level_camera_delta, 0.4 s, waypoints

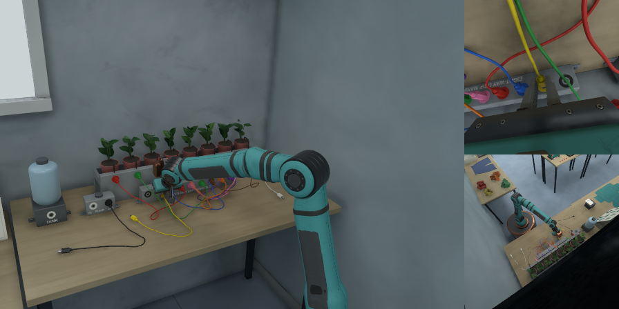R -248 858 1519, -32 77 55, -86 0 -50, 16. Camera 910, 2 40 92, 100 -5 0

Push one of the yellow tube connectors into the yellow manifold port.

R489500519504500503484
